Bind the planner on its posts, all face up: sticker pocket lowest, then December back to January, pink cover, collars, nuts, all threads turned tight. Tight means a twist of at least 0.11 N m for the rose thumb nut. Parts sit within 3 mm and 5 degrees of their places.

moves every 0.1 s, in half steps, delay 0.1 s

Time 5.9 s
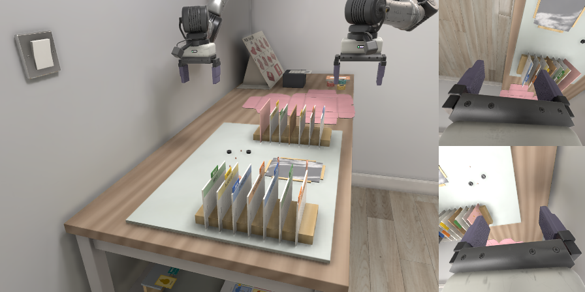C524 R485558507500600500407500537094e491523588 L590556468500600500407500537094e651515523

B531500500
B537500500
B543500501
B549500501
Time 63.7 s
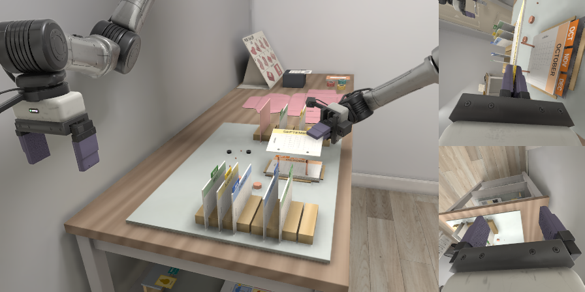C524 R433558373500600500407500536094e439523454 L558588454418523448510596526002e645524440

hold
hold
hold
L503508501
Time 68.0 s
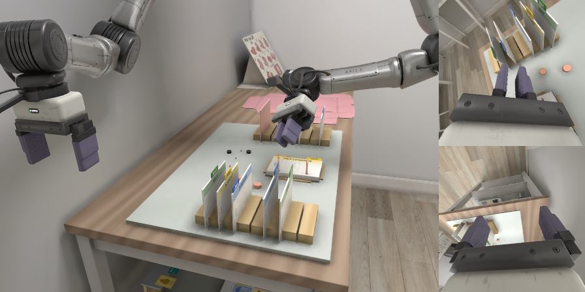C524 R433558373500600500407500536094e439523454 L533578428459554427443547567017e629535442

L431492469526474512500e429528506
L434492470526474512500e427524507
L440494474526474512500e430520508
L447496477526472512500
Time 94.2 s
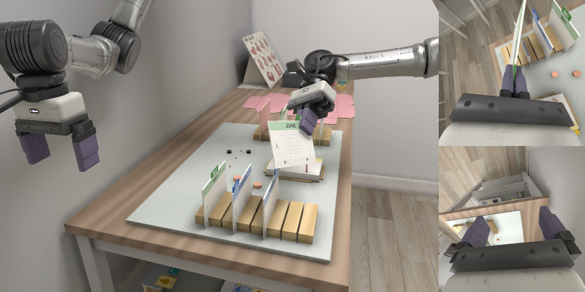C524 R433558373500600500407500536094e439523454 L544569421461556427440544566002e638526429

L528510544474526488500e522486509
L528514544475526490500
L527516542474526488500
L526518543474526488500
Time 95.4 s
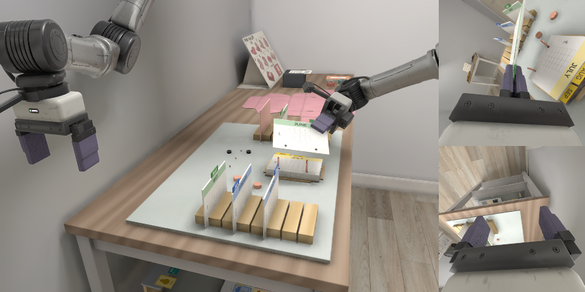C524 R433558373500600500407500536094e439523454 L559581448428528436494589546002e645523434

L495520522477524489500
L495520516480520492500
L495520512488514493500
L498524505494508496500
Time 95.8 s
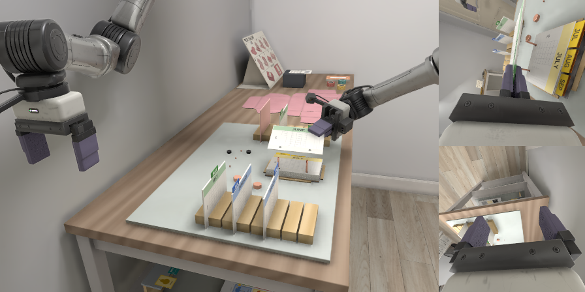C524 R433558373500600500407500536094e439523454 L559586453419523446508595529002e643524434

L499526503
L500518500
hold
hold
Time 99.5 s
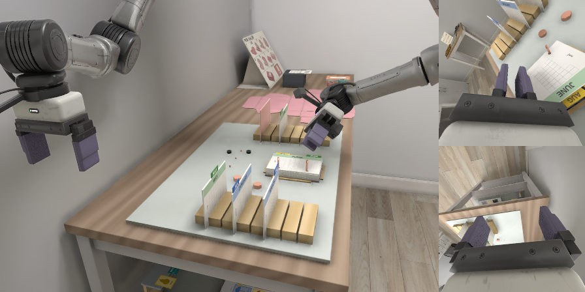C524 R433558374500600500407500536094e439523454 L552587442444540427469571563017e639528438

L420478464526474512500e449530501
L418478464526474512500e443530501
L417480463525474510500
L418482464525474510500
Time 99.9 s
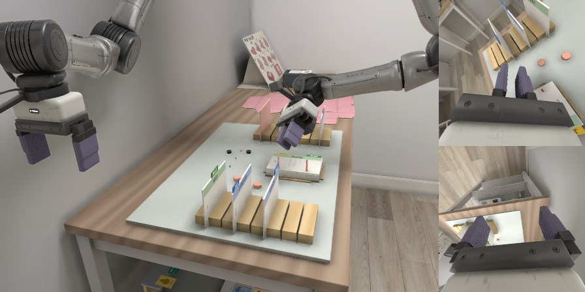C524 R433558374500600500407500536094e439523454 L535582433455550426450554567017e628534437

L420484468524474513500
L422486469524474513500
L426486472526474512500e425520506
L431488474526474512500e427516505
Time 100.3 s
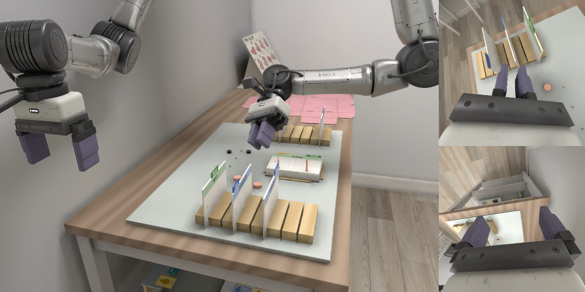C524 R433558373500600500407500536094e439523454 L517578426465561429432536564017e612540439

L439490476525474510500e431514509
L446494482525472510500e435512514
L454496487526472512500
L463498489524474513500
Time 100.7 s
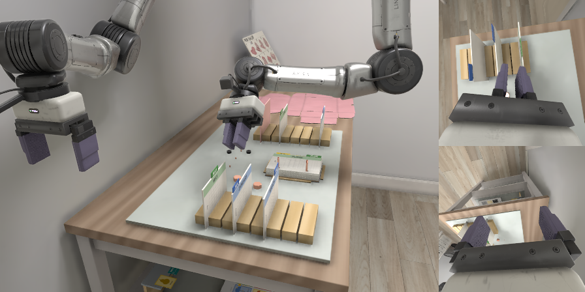C524 R433558373500600500407500536094e439523454 L503576421474572435418518554017e597544442

L477500494520478510500
L486502498520482508500
L493502499514486506500
L497500499509490505500
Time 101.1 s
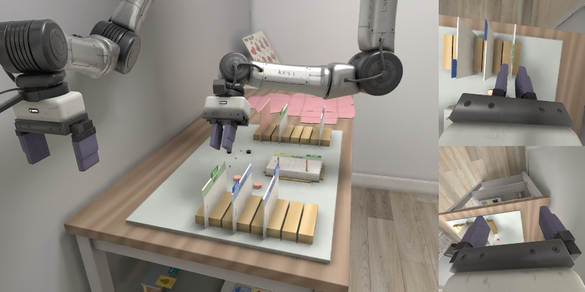C524 R433558373500600500407500536094e439523454 L497576419478580444409503541017e589545445

L497500499
hold
L500500500
hold
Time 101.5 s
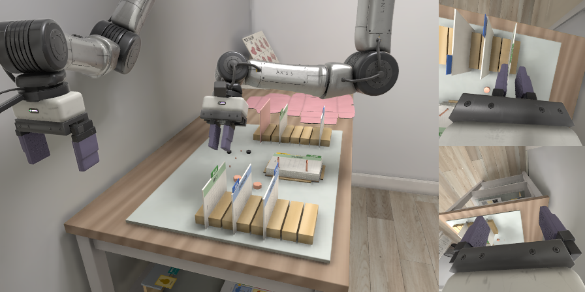C524 R433558373500600500407500536094e439523454 L496576419479582446407500536017e588545447

L502504499
L500520500
L500538500
L500556500e500500500
L500568500e499500498
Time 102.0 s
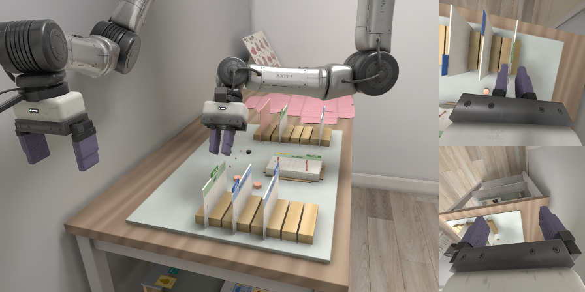C524 R433558373500600500407500536094e439523454 L496581419479582446407500536017e588545447

L500556500
L501536502
L501516502
L500504500
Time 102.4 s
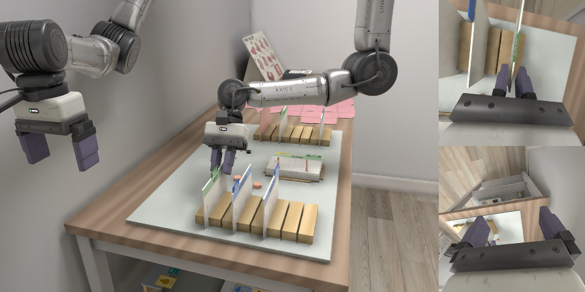C524 R433558373500600500407500536094e439523454 L496592419479582446407500537017e587545447

hold
L500500500500500500482
L500502500
hold
hold
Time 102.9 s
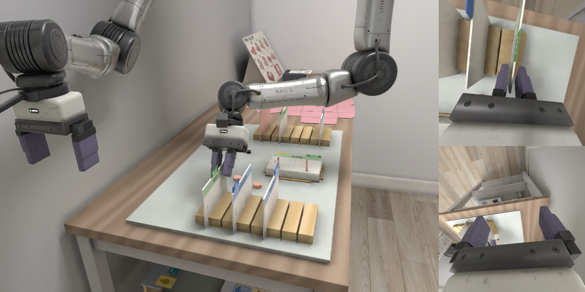C524 R433558373500600500407500536094e439523454 L497593419479582446407500537013e587545447

hold
hold
hold
hold
L500478500
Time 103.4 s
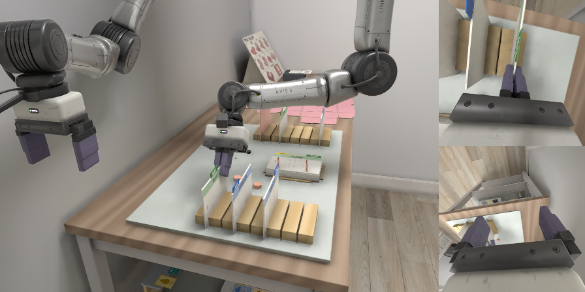C524 R433558373500600500407500536094e439523454 L497593419479582446407500537002e587545447

L501454502
L504438505492508497500
L507434510483518493500e516498483
L514440515477522489500e521496479
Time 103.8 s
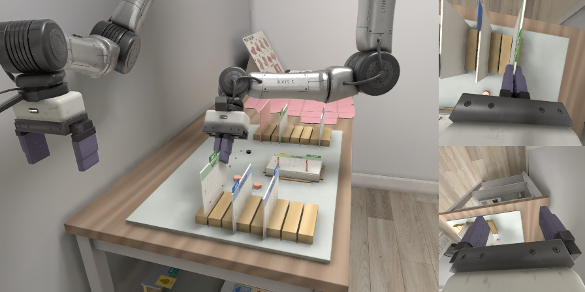C524 R433558373500600500407500536094e439523454 L497585420478581445408502539002e589545447

L520448517474524488500
L527456523474526488500
L533462526474526488500
L539468530475526490500
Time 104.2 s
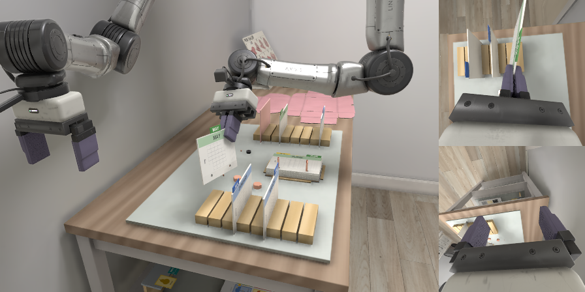C524 R433558373500600500407500536094e439523454 L502572425473570434419520555002e595544443

L543474533475526490500
L548478534474526488500e550490484
L551482535474526488500e551488482
L554488534474526488500
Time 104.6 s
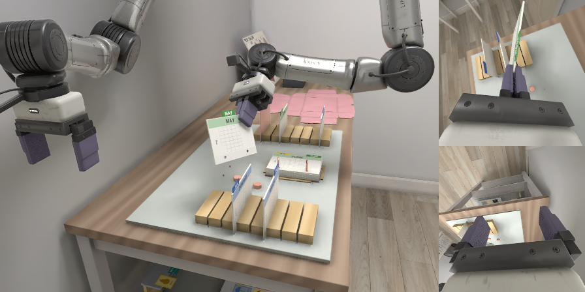C524 R433558374500600500407500536094e439523454 L511566431465561429431535564002e605542441

L557492534476526487500
L558496536477526489500
L558500536475526490500
L560504535474526488500e554474487
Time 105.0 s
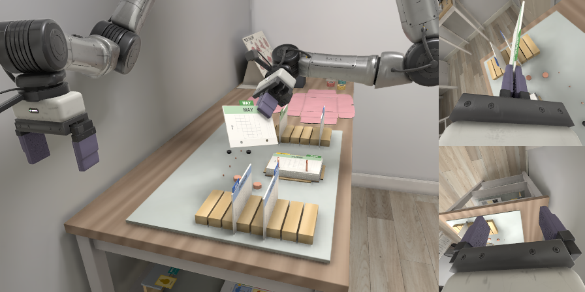C524 R433558373500600500407500536094e439523454 L525564440454549426451555567002e618538438

L561508533474526488500e550474484
L559514529474526488500e548474485
L557518530474526488500
L554522529475526490500
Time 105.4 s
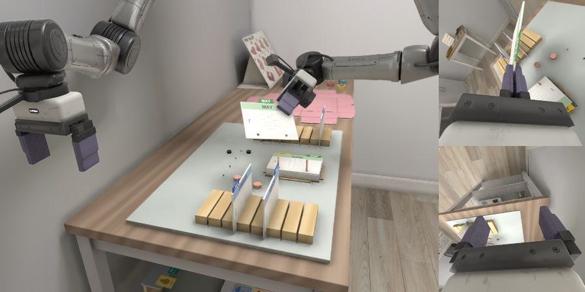C524 R433558373500600500407500536094e439523454 L538566447443539428470572563002e630533435

L553526525475526490500
L550530520474526488500
L545532518474528488500
L538536515476526487500
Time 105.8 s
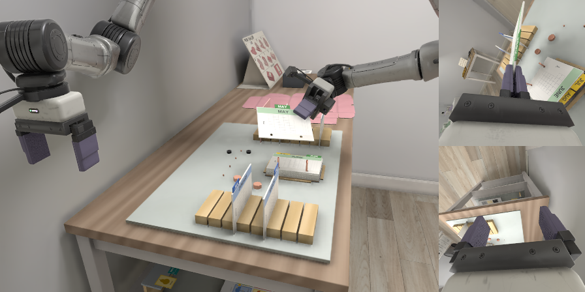C524 R433558373500600500407500536094e439523454 L549572452431530434488585551002e638528433

L534540510476526487500e505490484
L527542505477526489500e499494480
L522544500478524491500e495498485
L515542499480520492500
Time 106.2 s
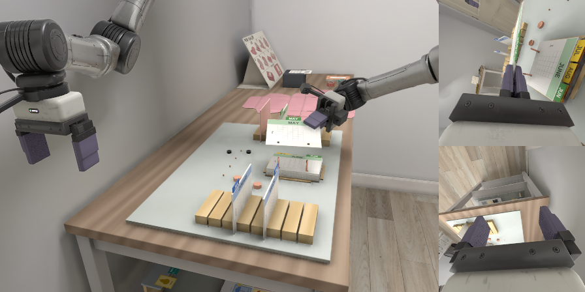C524 R433558373500600500407500536094e439523454 L556581454421525443504593535002e639525430

L508536498488514493500
L504532498494506496500
L502528499
L498518501500500500500
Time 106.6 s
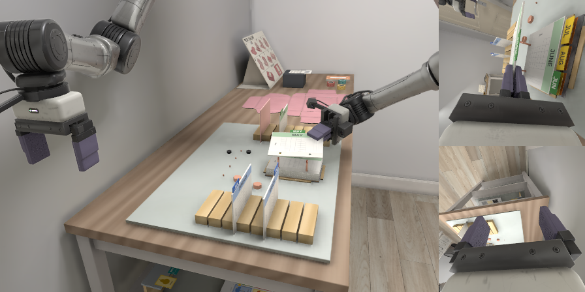C524 R433558373500600500407500536094e439523454 L558589454417523448510596526002e638526429

hold
hold
hold
L501498502501504502500
L502498504501510502500
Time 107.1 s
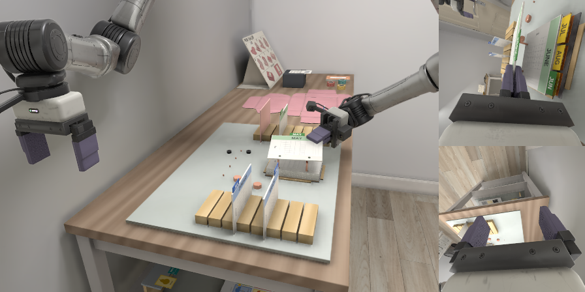C524 R433558373500600500407500536094e439523454 L558590454417523448510596526002e636527430

L502498504501510502500
L502500504501508502500
L501500502501504502500
L500500500
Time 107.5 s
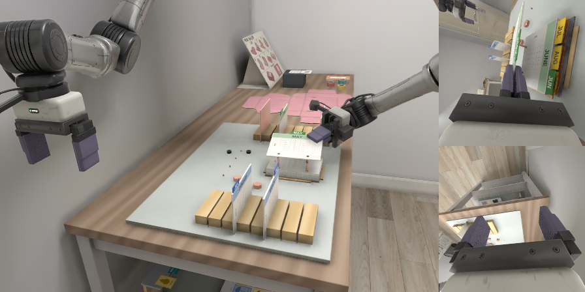C524 R433558373500600500407500536094e439523454 L558590455414522454511596526002e637526428

hold
hold
L500508500
L500516500498500501500
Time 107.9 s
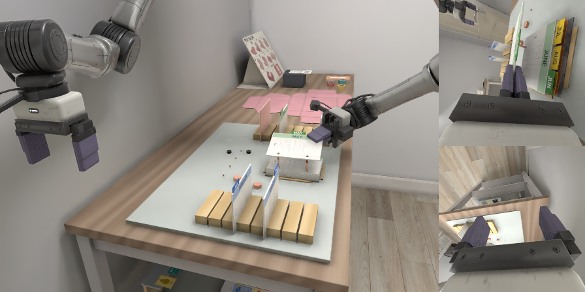C524 R433558373500600500407500536094e439523454 L558590455414522455510596527002e637526428

L498522501
L498526501
L500528500
L500526500
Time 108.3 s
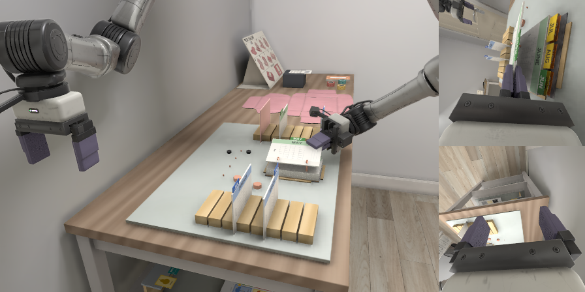C524 R433558373500600500407500536094e439523454 L558595455414521454510596526002e634528429

L500516500
hold
hold
hold
hold
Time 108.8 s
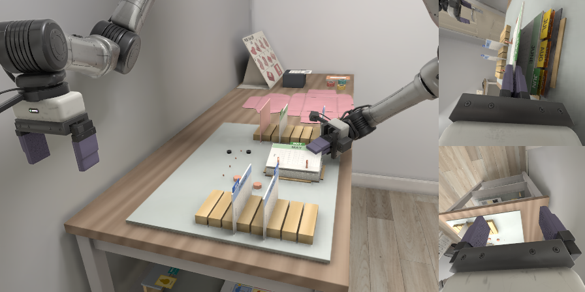C524 R433558373500600500407500536094e439523454 L558598455414521454510596526002e633530431

L500500500500500500515
hold
hold
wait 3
L503500501
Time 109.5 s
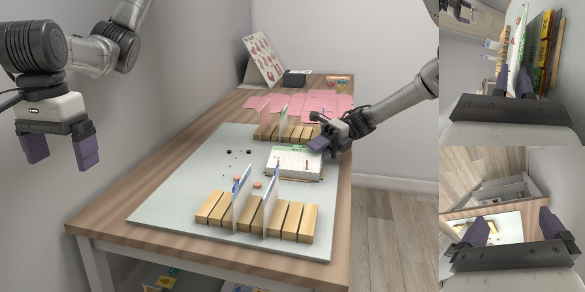C524 R433558373500600500407500536094e439523454 L558598455414521454510596526017e633530431

L519500511
L537498520
L547486524505496502500
L545468520511490504500e530482503
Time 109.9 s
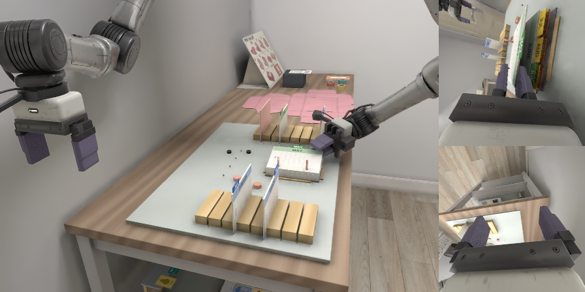C524 R433558373500600500407500536094e439523454 L562598457414521454510596526017e635529432

L531446514516482505500
L517432512522476509500
L508430516525474510500
L504436522525474510500
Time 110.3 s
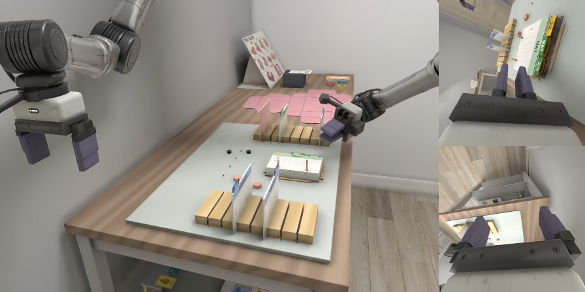C524 R433558373500600500407500536094e439523454 L570588460419524447502592538017e642524433

L502446530525472510500
L497456539526472512500e502508532
L492462548526474512500
L490468552525474510500
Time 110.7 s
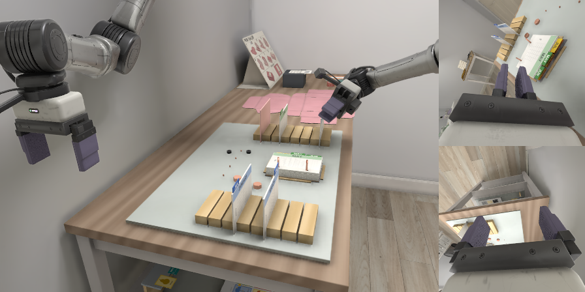C524 R433558373500600500407500536094e439523454 L570575467429530436486582555017e646523439

L489476554525472510500
L487482560525472510500
L484488563525474510500
L485492565525474510500
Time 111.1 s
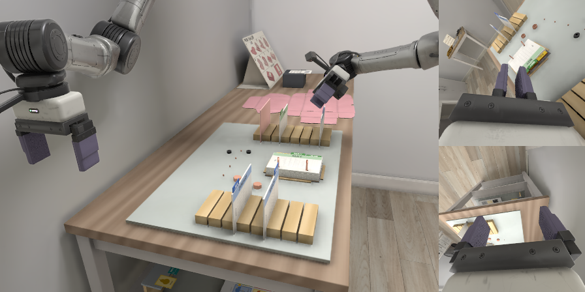C524 R433558373500600500407500536094e439523454 L568570477439537430470571564017e644527451

L483496566525472510500
L482500567525474510500e481506583
L480506568527474509500e480502581
L482508567527474509500e475502577
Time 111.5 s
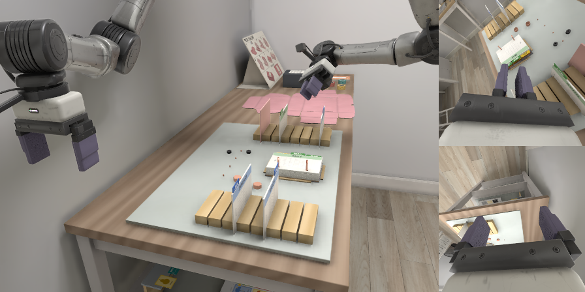C524 R433558373500600500407500536094e439523454 L564569494452548427449553568017e639530467

L481510565525474510500e481492579
L482510562525474510500e482486578
L484512559527472509500
L484514554527474509500
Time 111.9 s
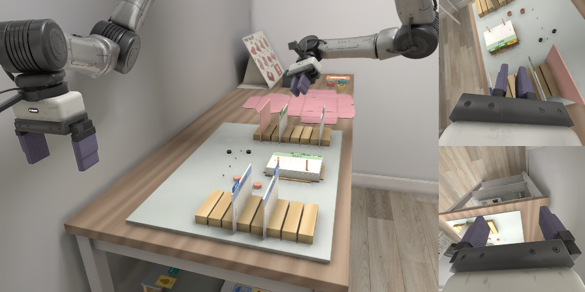C524 R433558373500600500407500536094e439522454 L560571508463559429432535565017e635528485

L484514550525474510500
L487516546525474510500
L490514538528474511500
L493512530527474509500
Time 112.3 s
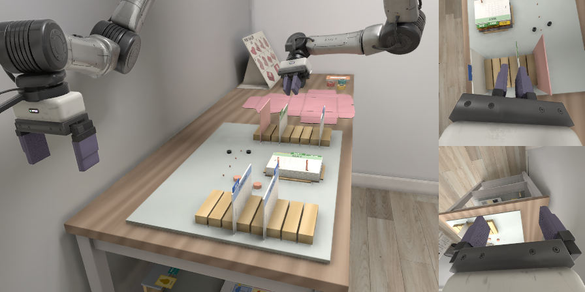C524 R433558374500600500407500536094e439522454 L557574520472570435418518554017e630527495

L494512521522476509500
L496508515520480508500
L499506507513486505500
L499504503510492502500
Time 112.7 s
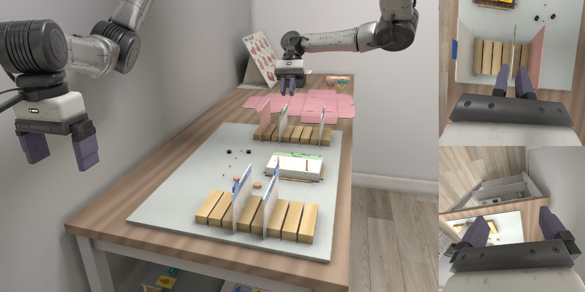C524 R433558374500600500407500536094e439522454 L556576525478580444408503540017e628526500

L498502501505496502500
hold
hold
L500518500
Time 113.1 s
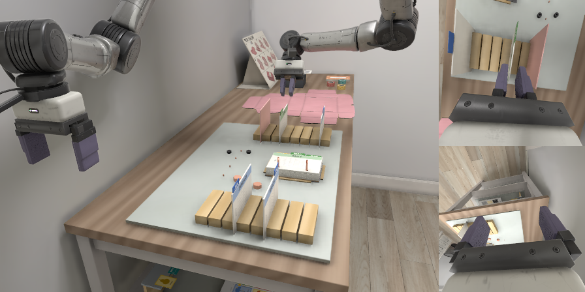C524 R433558373500600500407500536094e439522454 L556577525479582446407500536017e628525500

L500540500e487514491
L500560500e479518488
L499566498
L500554500
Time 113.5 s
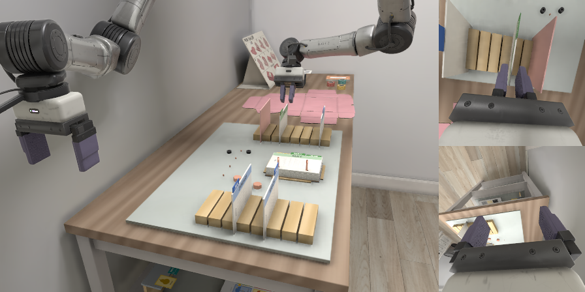C524 R433558373500600500407500536094e439523454 L556585525479582446407500536017e626528499

L500536500
L500518500
hold
hold
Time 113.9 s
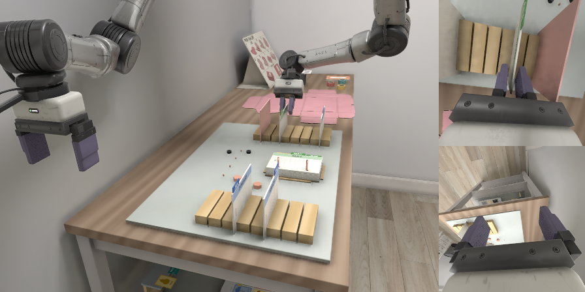C524 R433558373500600500407500536094e439523454 L555593525479582446407500536017e623529498

L501500502500500500482
hold
hold
L500500500
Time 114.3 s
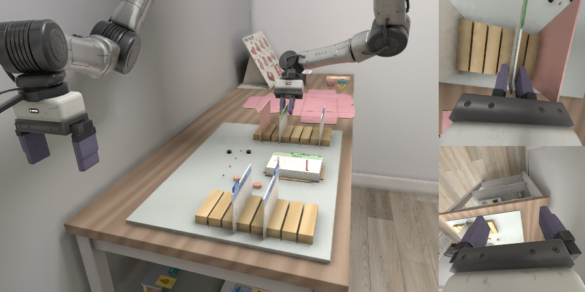C524 R433558373500600500407500536094e439523454 L556594525479582446407500536013e623529498

hold
hold
hold
hold
L502480499
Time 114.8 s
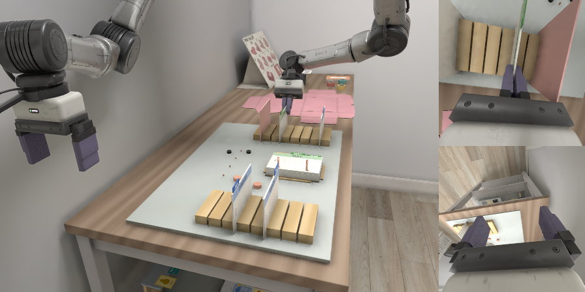C524 R433558373500600500407500536094e439523454 L556594525479582446407500536002e623529498

L502456499499502498500
L503446501491508495500
L501446497483516493500
L499454494478522491500e504502494
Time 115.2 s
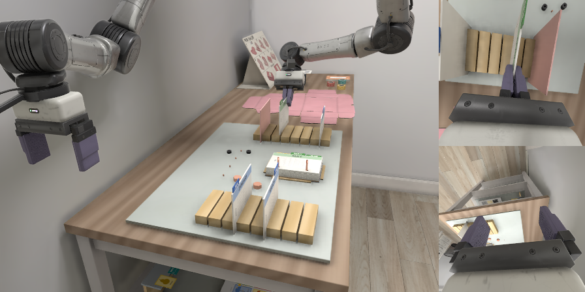C524 R433558373500600500407500536094e439523454 L556586525479581445408503539002e626527499

L502464486475526490500
L501470475475526490500
L501470466474526488500
L499470458474526488500
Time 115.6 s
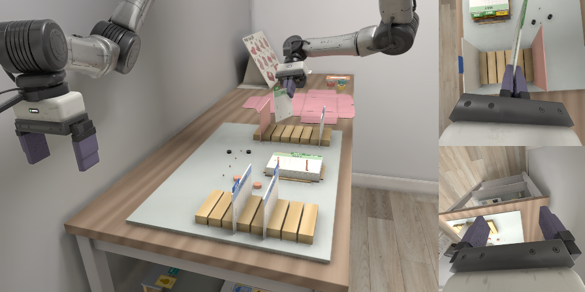C524 R433558373500600500407500536094e439523454 L556576521473571435419519555002e627528497

L499472453474526488500
L500474446472526489500
L500474440473526491500
L500476436475526490500
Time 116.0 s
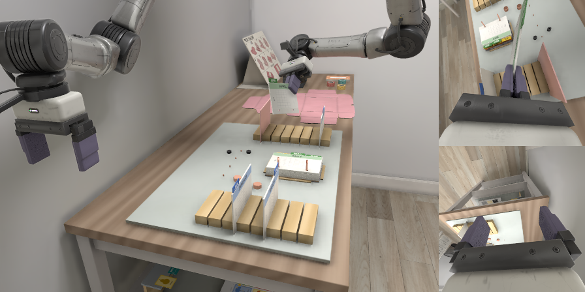C524 R433558374500600500407500536094e439523454 L556570510464559428434538564002e631529490

L501480433474526488500e523506438
L500484431474526488500e520506432
L500486427475528490500
L501490426475526490500
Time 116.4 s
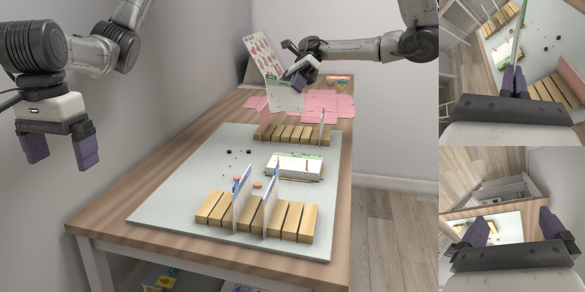C524 R433558373500600500407500536094e439523454 L556566495454549426451556567002e636530476

L501494426474526488500
L501500428474526488500
L503504429475526490500
L504510431475526490500e517488425
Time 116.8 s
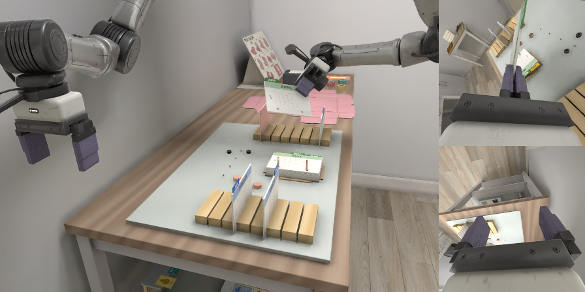C524 R433558373500600500407500536094e439523454 L556565481444540428468570564002e641529461

L503516434474526488500
L500524437474526488500
L503530443475526490500
L504538449475526490500
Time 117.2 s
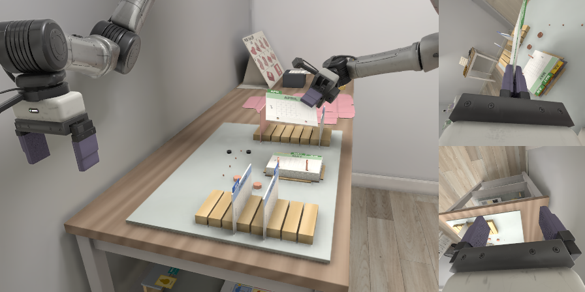C524 R433558373500600500407500536094e439523454 L556569465432531434488585551002e645526446

L506546457474526488500
L505552464476526487500
L506556472479524488500
L506552481482520491500e482506478
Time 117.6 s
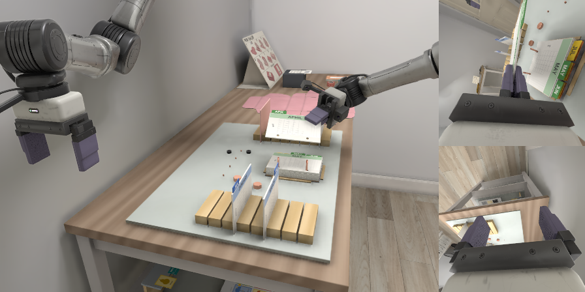C524 R433558373500600500407500536094e439523454 L557580456422525443504594535002e645524436

L504546489487514495500
L500538496
L500530500499502498500
L501518502
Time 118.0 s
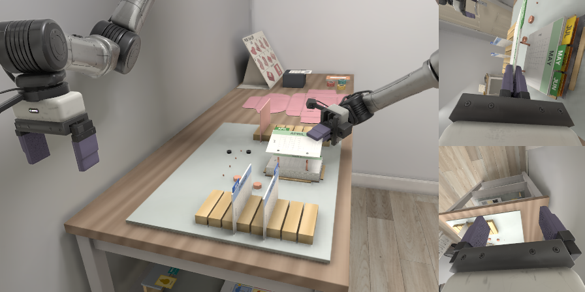C524 R433558373500600500407500536094e439523454 L558589454418523448510596526002e641525433

hold
hold
hold
L500506500
L500514500500498500500
